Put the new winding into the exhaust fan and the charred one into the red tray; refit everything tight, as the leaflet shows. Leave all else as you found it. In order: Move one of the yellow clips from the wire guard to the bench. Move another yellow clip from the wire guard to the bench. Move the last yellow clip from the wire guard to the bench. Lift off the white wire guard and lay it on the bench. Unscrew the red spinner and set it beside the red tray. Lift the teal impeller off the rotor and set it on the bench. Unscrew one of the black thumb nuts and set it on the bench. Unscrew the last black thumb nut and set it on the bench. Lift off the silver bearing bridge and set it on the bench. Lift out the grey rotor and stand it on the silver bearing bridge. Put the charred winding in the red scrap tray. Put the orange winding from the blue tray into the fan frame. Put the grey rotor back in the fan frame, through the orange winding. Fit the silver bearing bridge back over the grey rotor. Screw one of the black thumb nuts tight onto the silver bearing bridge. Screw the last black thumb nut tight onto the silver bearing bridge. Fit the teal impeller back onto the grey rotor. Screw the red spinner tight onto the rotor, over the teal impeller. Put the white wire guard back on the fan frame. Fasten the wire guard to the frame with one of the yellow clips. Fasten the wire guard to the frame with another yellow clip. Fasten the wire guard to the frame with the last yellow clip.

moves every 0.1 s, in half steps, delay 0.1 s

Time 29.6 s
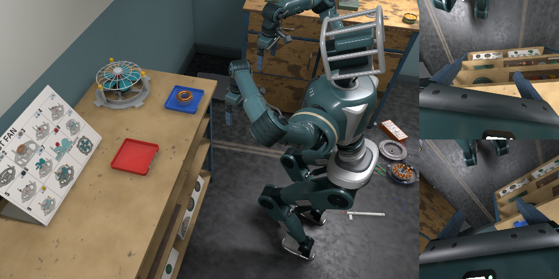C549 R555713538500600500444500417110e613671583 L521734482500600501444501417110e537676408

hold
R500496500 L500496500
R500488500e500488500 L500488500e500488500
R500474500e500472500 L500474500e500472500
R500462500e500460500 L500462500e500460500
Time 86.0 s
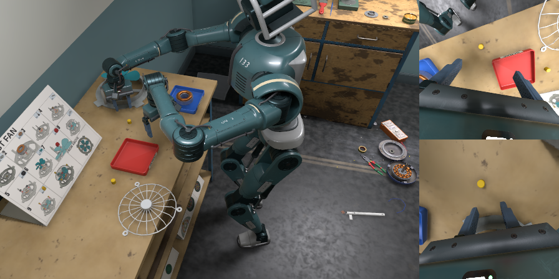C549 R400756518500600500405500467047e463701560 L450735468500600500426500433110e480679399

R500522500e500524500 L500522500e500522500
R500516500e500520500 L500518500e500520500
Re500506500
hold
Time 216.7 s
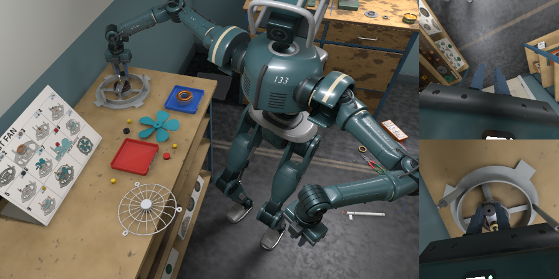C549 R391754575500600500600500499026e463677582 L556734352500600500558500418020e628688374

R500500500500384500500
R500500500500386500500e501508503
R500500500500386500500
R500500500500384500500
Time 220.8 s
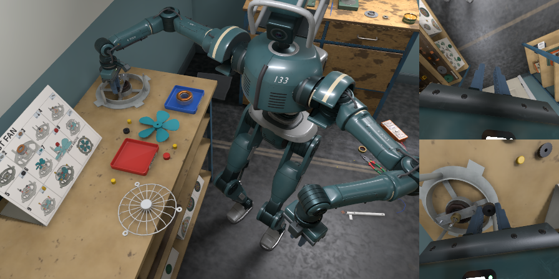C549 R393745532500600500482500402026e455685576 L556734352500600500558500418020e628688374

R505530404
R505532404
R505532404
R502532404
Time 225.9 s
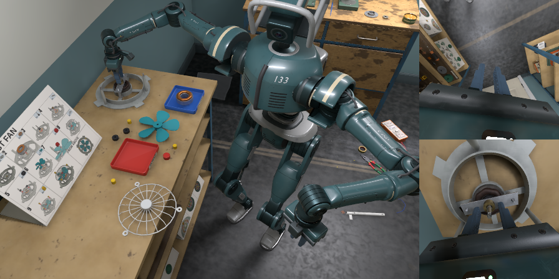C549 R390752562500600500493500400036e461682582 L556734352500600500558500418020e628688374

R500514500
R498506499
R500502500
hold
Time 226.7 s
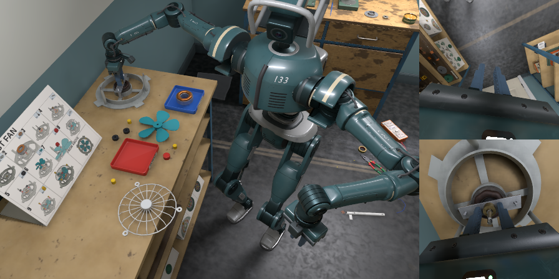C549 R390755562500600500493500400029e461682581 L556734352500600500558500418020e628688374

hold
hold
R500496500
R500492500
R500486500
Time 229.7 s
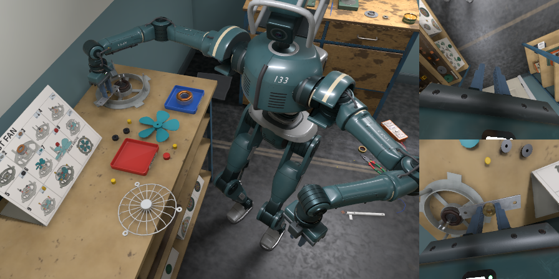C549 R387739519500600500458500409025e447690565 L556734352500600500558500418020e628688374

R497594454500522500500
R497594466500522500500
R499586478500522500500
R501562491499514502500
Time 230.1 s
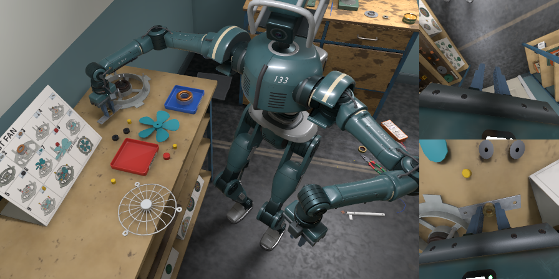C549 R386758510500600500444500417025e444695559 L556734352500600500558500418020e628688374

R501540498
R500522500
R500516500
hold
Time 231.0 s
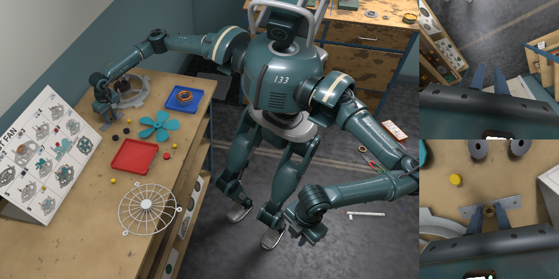C549 R386767510500600500440500420031e443698557 L556734352500600500558500418020e628688374

hold
R500490500
R500476500
R500460512500500500491
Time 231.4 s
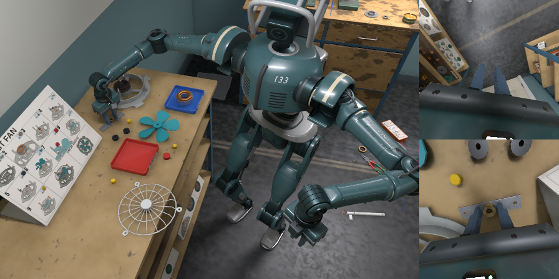C549 R386766510500600500440500420033e443698557 L556734352500600500558500418020e628688374

R503452532
R505448559
R506446582
R507448592
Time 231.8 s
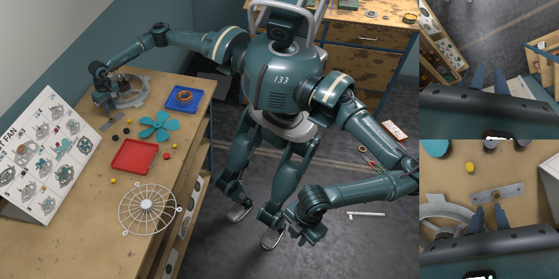C549 R387756518500600500440500420024e446694562 L556734352500600500558500418020e628688374

R507452592
R507454592
R508452595
R508452595e537474540
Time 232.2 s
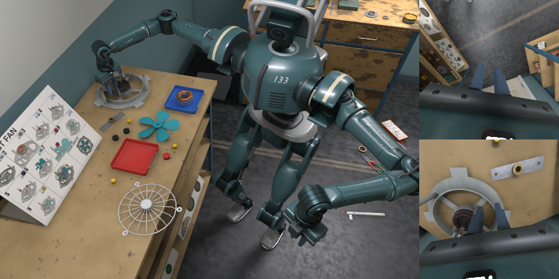C549 R388746537500600500440499420024e453686573 L556734352500600500558500418020e628688374

R507456592e535482534
R506468585
R506484577
R505502556500502500500
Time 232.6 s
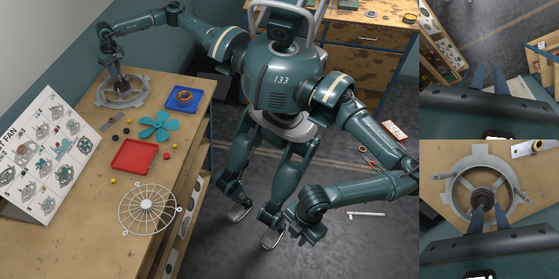C549 R390738556500600499440499420024e460681581 L556734352500600500558500418020e628688374

R503516527
R500520507
hold
hold
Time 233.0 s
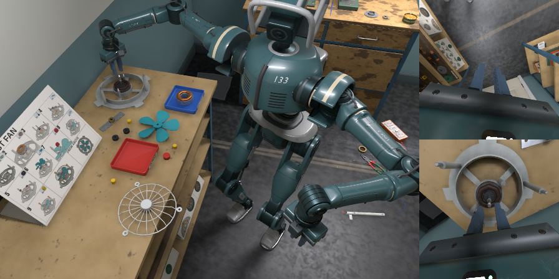C549 R390741561500600499440499420024e463680582 L556734352500600500558500418020e628688374

hold
R500510500
R498522499501500498493
R498538499
R500546500
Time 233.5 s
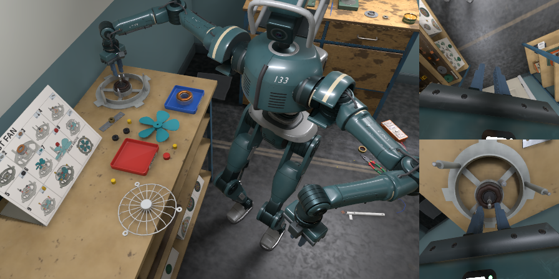C549 R390743561500600500440500420023e462680582 L556734352500600500558500418020e628688374

R502534501
R500514500
hold
hold
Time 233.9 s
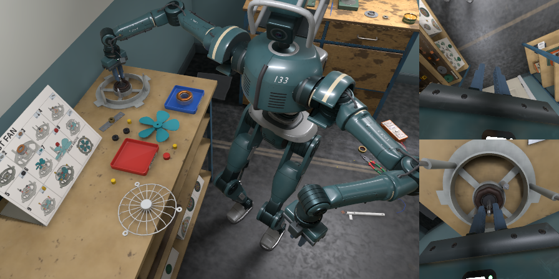C549 R390750561500600500440500420017e461681581 L556734352500600500558500418020e628688374

R500500500500498500483
hold
R500500500500500500500
hold
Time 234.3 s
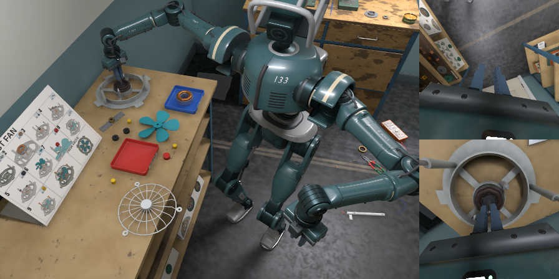C549 R390750561500600500440500420008e461681581 L556734352500600500558500418020e628688374

hold
R500496500
R500492500
R500486500
R500480500
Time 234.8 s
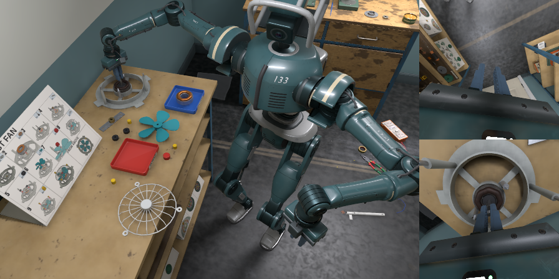C549 R390749561500600500440500420007e461681581 L556734352500600500558500418020e628688374

R500474500
R500466500
R500454500
R500450500
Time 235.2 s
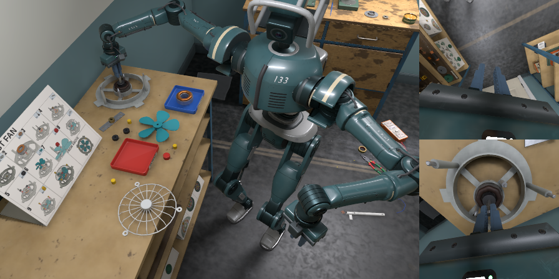C549 R390744561500600500440500420007e462680582 L556734352500600500558500418020e628688374

R502466501
R502486501
hold
hold
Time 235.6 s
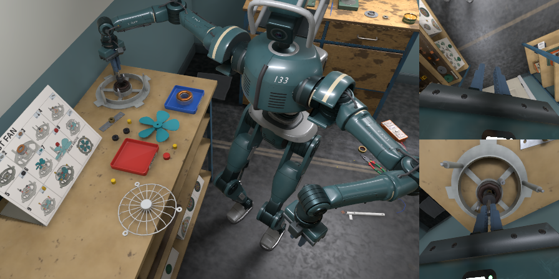C549 R390737562500600500440500420007e463679582 L556734352500600500558500418020e628688374

R498480476
R496462451
R495466425
R493484413
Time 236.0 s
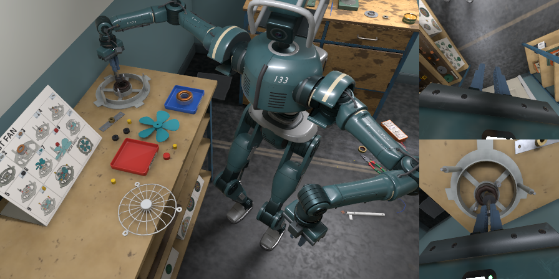C549 R390734557500600500440500420007e461680581 L556734352500600500558500418020e628688374

R493500408
R492506410
R493512408
R493518404499500502500
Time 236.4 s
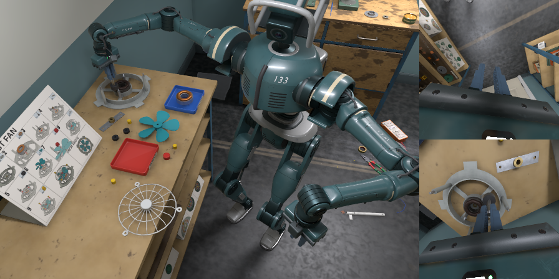C549 R388732539500600500440500420007e454685574 L556734352500600500558500418020e628688374

R494522399
R494524399
R494528415
R495530437
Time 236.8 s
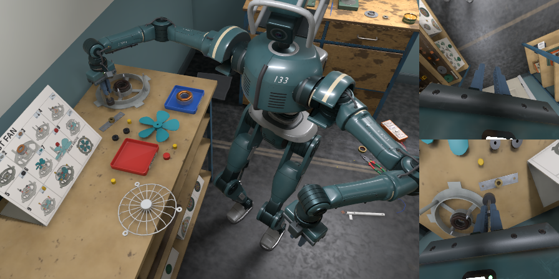C549 R387737518500600500440500420007e446691564 L556734352500600500558500418020e628688374

R497528468
R499526490
R500516500
hold
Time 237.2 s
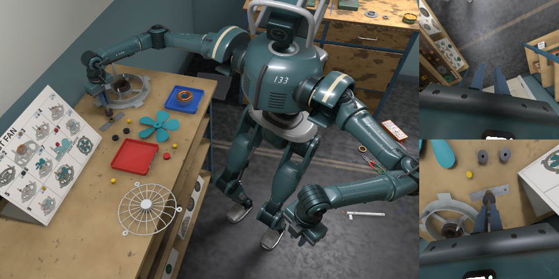C549 R386743510500600500440500420007e443695558 L556734352500600500558500418020e628688374

hold
hold
R502508501500502500500
R502516501
R502518501
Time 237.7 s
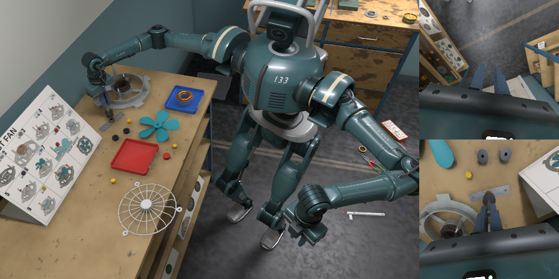C549 R386744510500600500439500421007e443695559 L556734352500600500558500418020e628688374

R500514500
R500512500
R500512500
R500510500
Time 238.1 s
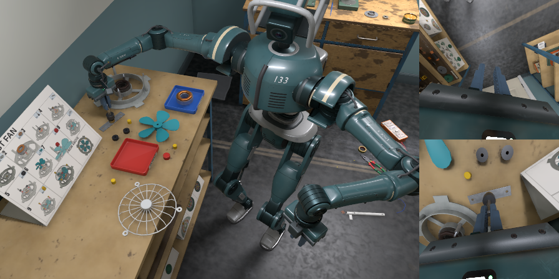C549 R386748510500600500439500421007e444695559 L556734352500600500558500418020e628688374

R500510500
hold
hold
hold
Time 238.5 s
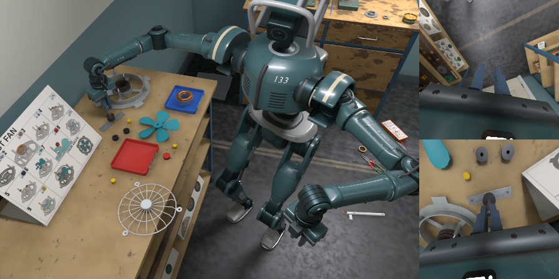C549 R386749510500600500439500421007e444696559 L556734352500600500558500418020e628688374

R500504500500500500511
hold
R500504500
hold
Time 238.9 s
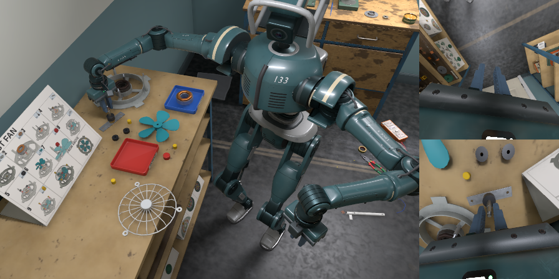C549 R386750510500600500439500421018e444696559 L556734352500600500558500418020e628688374

R500494500
R500484500
R500472500
R500462500
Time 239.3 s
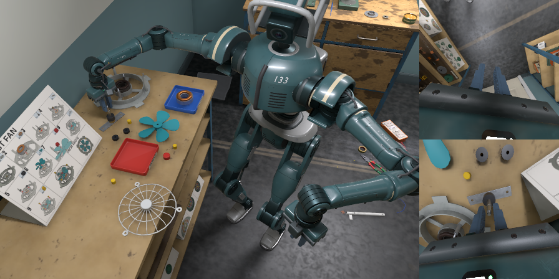C549 R386748510500600500439499421018e444696559 L556734352500600500558500418020e628688374

R501456514500502500540
R502454540500508500540
R505464568500512500540
R506476585500514500540
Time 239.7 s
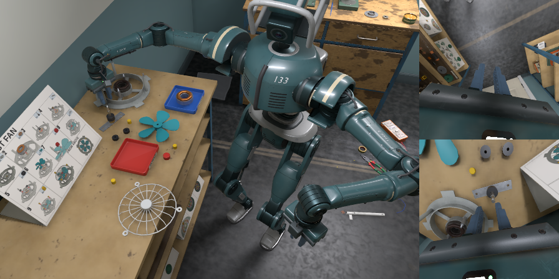C549 R387739515499600500436499423032e445693561 L556734352500600500558500418020e628688374

R508488595501512498540
R509496605501512498540
R508502609500514500540
R508506609500514500534e542470547
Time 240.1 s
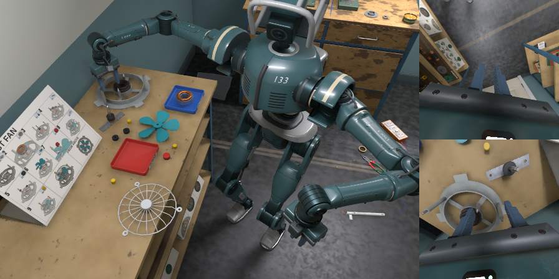C549 R388737535500600500429500429068e452686572 L556734352500600500558500418020e628688374

R507516599500514500500
R506532585500514500500
R505552570500512500500
R505570556500512500500
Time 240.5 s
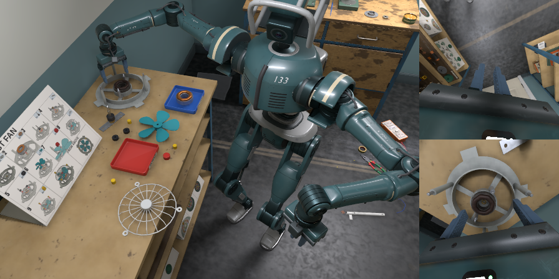C549 R390742555500600499423499437097e460681580 L556734352500600500558500418020e628688374

R502568536500510500500
R502550517
R501526503
R502510501
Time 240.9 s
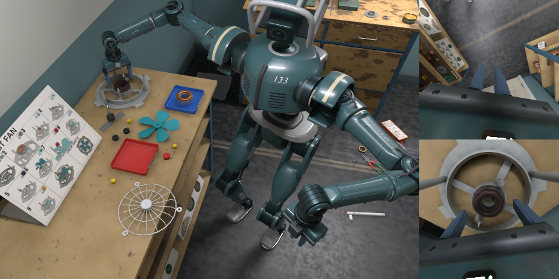C549 R390754561500600499419499441097e461680581 L556734352500600500558500418020e628688374

R500502500
hold
hold
R500508500
R500520500501500498492
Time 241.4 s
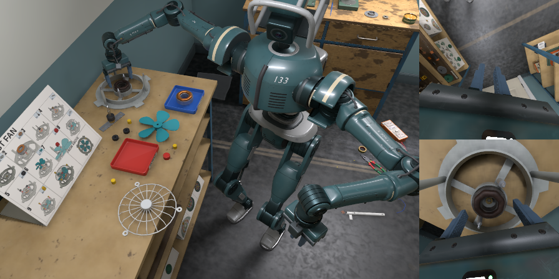C549 R390755561500600499419499441097e461680581 L556734352500600500558500418020e628688374

R500532500
R498536499
R500526500
hold
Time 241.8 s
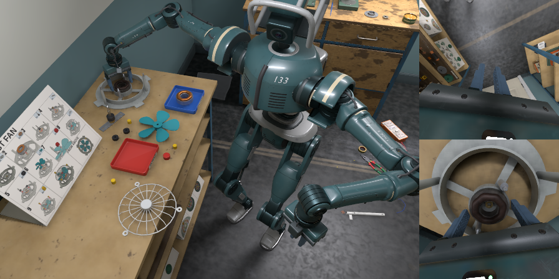C549 R390761561500600500419500441089e459682579 L556734352500600500558500418020e628688374

R500502500
hold
R500500500500500500460
R500500500500500500460
